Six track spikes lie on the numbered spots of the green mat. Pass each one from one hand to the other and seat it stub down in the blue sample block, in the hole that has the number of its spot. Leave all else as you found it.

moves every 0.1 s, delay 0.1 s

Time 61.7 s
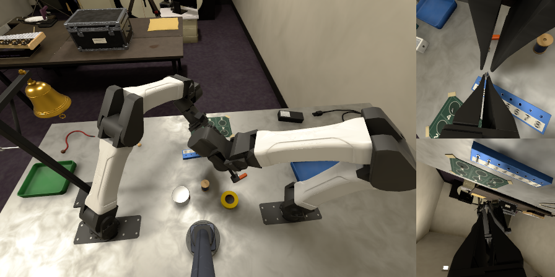C553 R502628343477547585422543455011 L505635346561568460422545456004

R504502505498502500500 L504492497
L503495497498500497500
R501501501499500500500
hold
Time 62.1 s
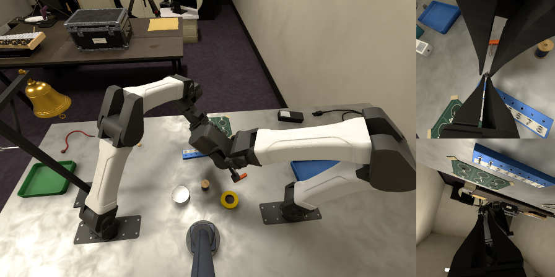C553 R503628345478548585421542456011 L506634345564565458424547455004

hold
hold
R500500500499501502500 L501499500498499500500
R500500499499502503500 L500500501498498501500
hold
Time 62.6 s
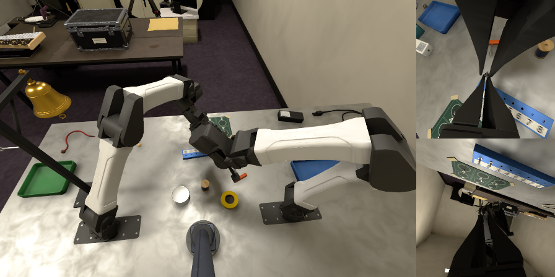C553 R502629344478548585420540456011 L506634346564565459424546454004

hold
R501500501
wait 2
R500500500500500501495
hold
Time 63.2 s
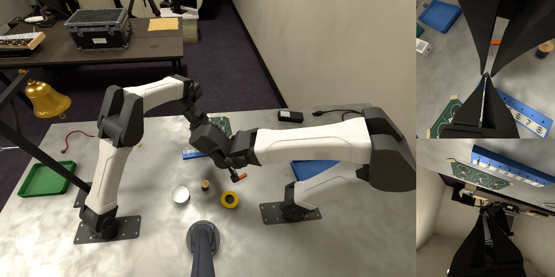C553 R502629344478548585420540456006 L506634346564565459424546454004

hold
hold
R501500500500500501497
hold
hold
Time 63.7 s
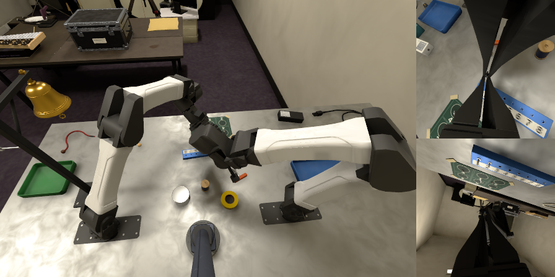C553 R503629344478548585419540456006 L506634346564565459424546454004

R501500500500500500507 L500500500499499500508
hold
hold
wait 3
R497496497499498500500 L500507505501500499500
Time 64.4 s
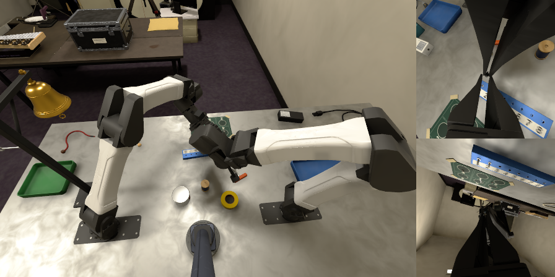C553 R502629344478548585419540456006 L506634346564565459424545453012

R494494494497495498500 L499512511503501497500
R492498496493491493500 L494510518509502492500
R490503498490486490500 L489502524516504485500
R488509499487480488500 L485499527523505481500
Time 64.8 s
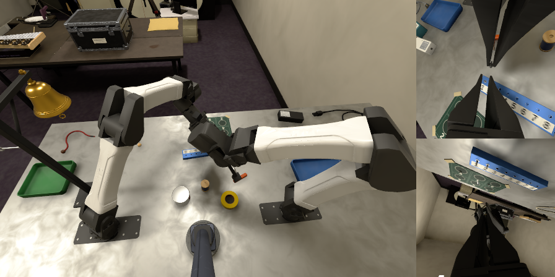C553 R500629343473556579428542445006 L505636351569563464427557462012

R489512499486477487500 L482497527527507480500
R489513497486474488500 L480492526530507480500
R489512496486473490500 L481485526533508480500
R490511498486472492500 L481483523535508481500
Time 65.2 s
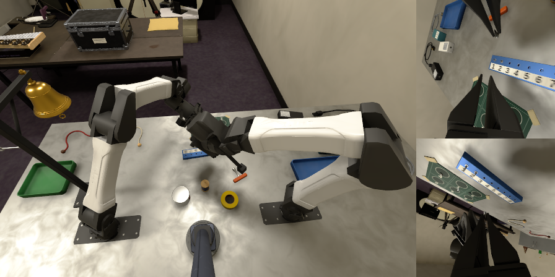C553 R496634342459574553460538417006 L497636362581555481444583498012

R492510500487471493500 L481484521536509482500
R495510503488470495500 L482485516537510484500
R498510506489470496500 L486484512538511486500
R501512510490470498500 L490483507538512488500
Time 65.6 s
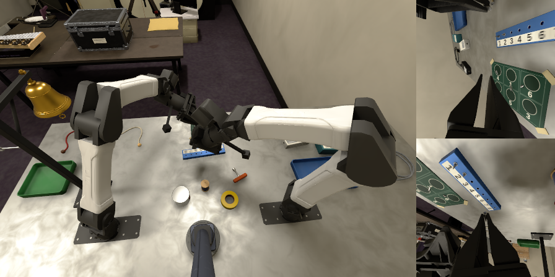C553 R494638342450582527493527404006 L492633368588546492460583538012

R504514514490470500500 L493481504539512490500
R507516518491470503500 L493480503540512491500
R508516521491472507500 L493480502540512491500
R508516518492478508500 L494481502535510493500
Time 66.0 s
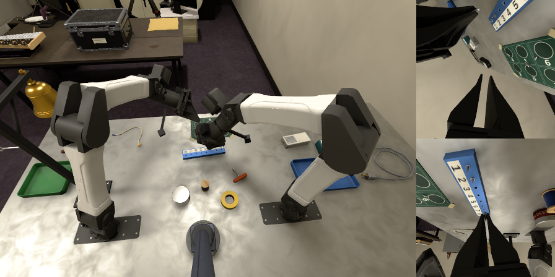C553 R496644348443582496530517406006 L490628370592539499476557579012

R506515513493484507500 L495484501529508494500
R504516506494491503500 L497486500521506495500
R503515501494496500500 L498489499515505497500
R502512499495499498500 L499491498509503498500
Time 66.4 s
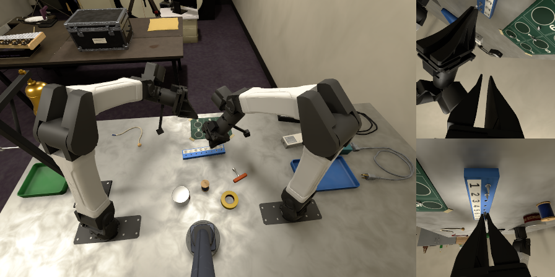C553 R499650351440578482542511410006 L489625371594534502486533593012

R500507500 L499493498506502498500
L499494498
R499501502 L500494498
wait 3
R498504502498500500500
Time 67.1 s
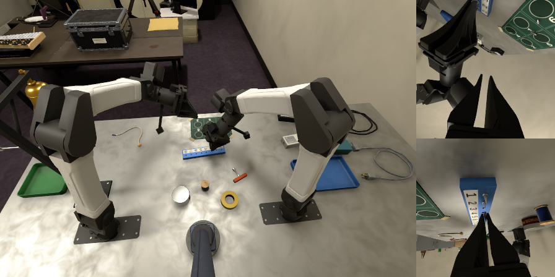C553 R499652350442579480542508410006 L489624371594534503487530594012

R497507501
R498509501497500499500
R498507501
R498505501498500500500
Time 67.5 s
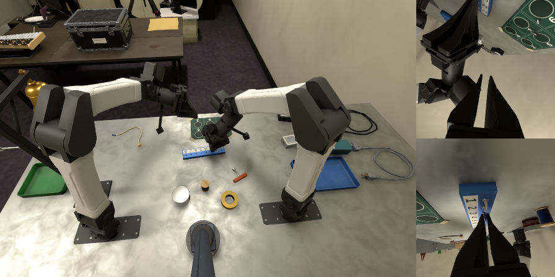C553 R499654350442579478543506410006 L489624371594534503487530594012

hold
R498503501499500500500
R498501502500500500500
R498500503
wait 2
R499496502501500501500
R499492501502500502500
R499491500
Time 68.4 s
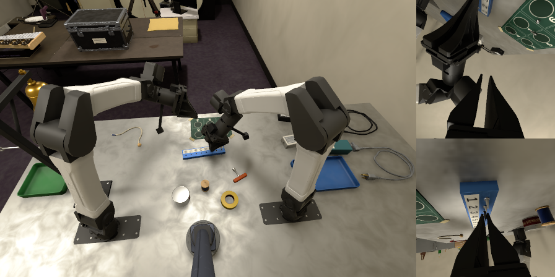C553 R498653350442578478543506410006 L489624371594534503487530594012

R499492500
hold
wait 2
R500500499501499500500
R501505499500498499500
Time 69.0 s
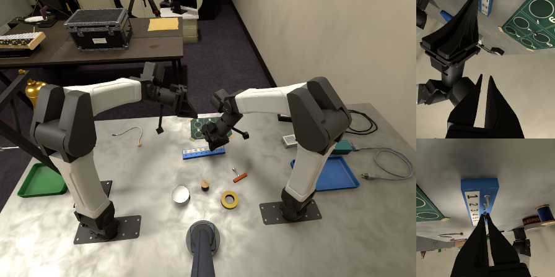C553 R498653350442578479543507410006 L489624371594534503487530594012

R502508500499498499500
R502511498498499498500
hold
hold
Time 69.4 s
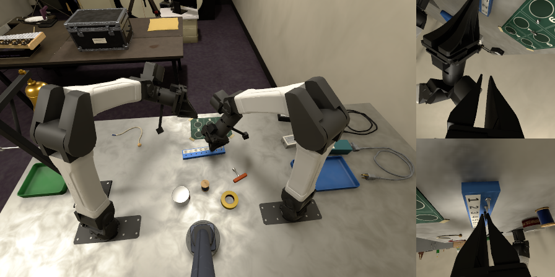C553 R498654350442578478544507411006 L489624371594534503487530594012

R501504499499500499500
R500502499
hold
hold
R500502501500500500500
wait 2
R500497500501500501500
R500492501502500502500
hold
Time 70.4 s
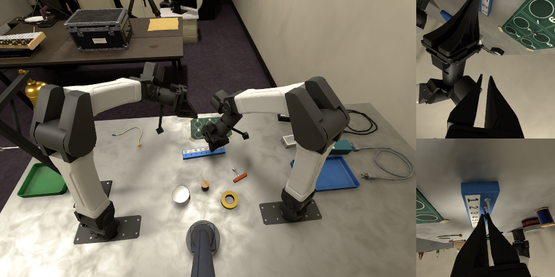C553 R498653350442578478544508410006 L489624371594534503487530594012

R499493500
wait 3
R500500499500500500500
R501505498499500499500
R502508498498500498500
R502510497497500498500
hold
